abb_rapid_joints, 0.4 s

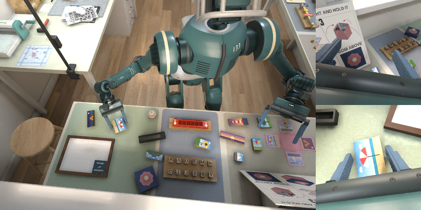R joints -38 11 69 124 -104 88 -53, 193 -482 25, 62 17 -77, 26 -97 -1, 70. L joints 23 44 -11 138 -121 63 -5, 446 131 254, 68 -65 -34, -73 -64 -22, 110. Torso joints 306. Base. Camera 630 -332 907, -50 7 -86, 17 98 -2
T_ROB_R: MoveAbsJ [-38.3,11.2,68.7,123.6,-103.7,88.3,-53.3], vmax, fine, tool0;
T_ROB_R: g_MoveTo 70.0;
T_ROB_L: MoveAbsJ [22.9,43.6,-11.0,137.6,-121.0,62.7,-5.3], vmax, fine, tool0;
T_ROB_L: g_MoveTo 110.0;
Set_torso [306.5];
Set_base [0.0,0.0,0.0];

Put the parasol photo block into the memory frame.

T_ROB_R: g_MoveTo 51.3;
